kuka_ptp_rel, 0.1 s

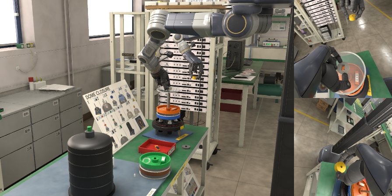R joints 54 86 -105 66 111 -107 -149, 410 -364 287, 0 0 -100, -95 32 0, 24, tips 15 25 124, 24 64 125, 6 64 125, -10 43 56, -22 42 51. L joints -5 86 -124 48 -20 47 130, 480 -141 249, -37 -8 -93, -22 97 1, 19, tips 17 -23 107, 17 -69 108, 6 -45 66, -10 -42 58, -22 -41 53. Torso joints 770. Base. Camera -111 1341 611, 42 -87 -25, -90 -44 0

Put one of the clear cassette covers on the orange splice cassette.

R: GRIP(8.8)
L: PTP_REL {A1 -0.15, A2 -0.43, A3 0.02, A4 -0.47, A5 -0.01, A6 0.03, A7 -0.29}
L: GRIP(15.6)
